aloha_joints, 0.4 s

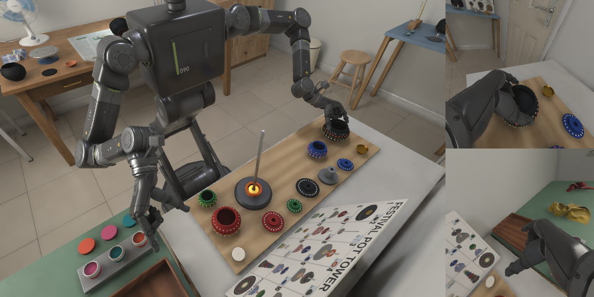R joints 9 36 -3 130 4 -85 102, 476 -337 994, 69 28 -67, 38 -93 0, 68, tips 15 -9 124, 15 103 125, 6 44 74, -10 40 66, -21 39 59. L joints 34 80 -72 114 -3 -62 172, 436 469 858, 72 -13 -68, -18 -98 1, 61, tips 15 5 124, 15 -99 125, 6 -44 74, -10 -40 66, -22 -39 60. Torso joints 324. Base. Camera 742 -383 1515, -55 41 -73, 61 79 -1
[0.586, 1.400, -1.263, 1.991, -0.053, -1.089, 3.003, 0.63, 0.015, 0.005, 0.124, 0.015, -0.099, 0.125, 0.006, -0.044, 0.074, -0.010, -0.040, 0.066, -0.022, -0.039, 0.060, 0.150, 0.626, -0.045, 2.275, 0.066, -1.489, 1.783, 0.71, 0.015, -0.009, 0.124, 0.015, 0.103, 0.125, 0.006, 0.044, 0.074, -0.010, 0.040, 0.066, -0.021, 0.039, 0.059, 0.324, 0.000, 0.000, 0.000]

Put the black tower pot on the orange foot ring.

[0.581, 1.401, -1.265, 1.988, -0.072, -1.091, 3.013, 0.52, 0.015, -0.004, 0.124, 0.015, -0.089, 0.126, 0.006, -0.044, 0.074, -0.010, -0.040, 0.066, -0.021, -0.039, 0.060, 0.150, 0.626, -0.046, 2.275, 0.065, -1.489, 1.783, 0.70, 0.015, -0.009, 0.124, 0.015, 0.102, 0.125, 0.006, 0.044, 0.074, -0.010, 0.040, 0.067, -0.022, 0.039, 0.059, 0.324, 0.000, 0.000, 0.000]
